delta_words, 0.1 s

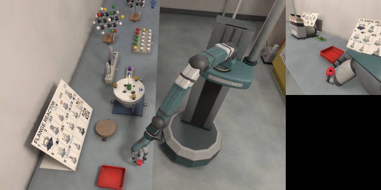R 42 1119 524, 7 85 -52, -98 -4 -20, 12, tips 15 26 124, 15 64 125, 7 44 68. Base. Camera 1173, 4 74 67, 100 -5 0

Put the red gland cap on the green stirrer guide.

R left 7 up 28 away 44 cw 3 close 12t501511497i502489497m500500498 B500500500
